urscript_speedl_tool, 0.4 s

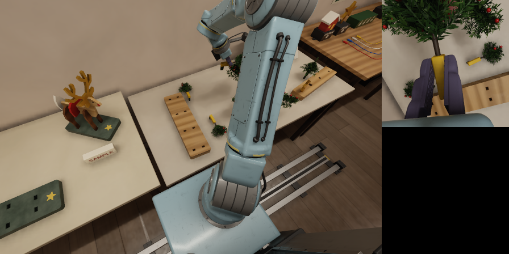R 167 475 649, 51 85 12, 23 0 -97, 13. Base. Camera 807, 0 83 55, 100 0 0

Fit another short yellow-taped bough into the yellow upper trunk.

speedl(in_tool([0.226, 0.021, 0.089, -0.11, 0.06, 0.19]), a=5)
rq_move(255)
set_base([0.000, 0.000, 0.000])
